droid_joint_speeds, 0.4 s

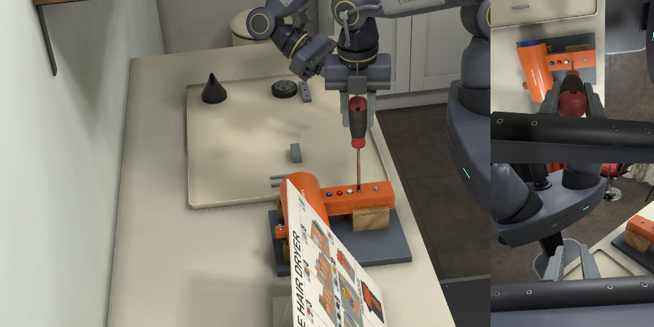R joints -1 47 -14 87 21 101 27, 370 -149 939, -72 54 -44, 60 80 0, 22. L joints -17 19 10 103 -22 69 115, 399 103 1011, 0 -1 -100, -98 20 0, 31. Torso joints 484. Base. Camera 617 1322 1810, -1 -81 -58, -99 7 -9

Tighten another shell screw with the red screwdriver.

[0.00, 0.00, 0.00, 0.00, 0.00, 0.00, 0.00, 0.80, 0.20, 0.04, 0.28, -0.02, -0.10, 0.06, -1.85, 1.00, 0.000, 0.000, 0.000, 0.000]
